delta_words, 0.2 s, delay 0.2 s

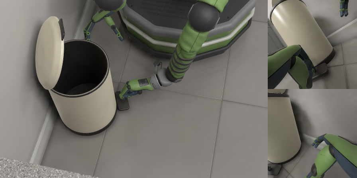R -206 1548 1120, 7 87 -49, -100 6 -4, 118, tips 15 -28 141, 23 110 144, 6 110 144. L -135 1676 904, -57 80 -17, 77 60 23, 0, tips 22 -48 91, 16 -41 143, 7 -33 81. Camera 1706, -5 87 49, 100 6 0

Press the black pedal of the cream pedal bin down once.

R right 0 L down 15 tipright 1t500500500i499499501m500500500
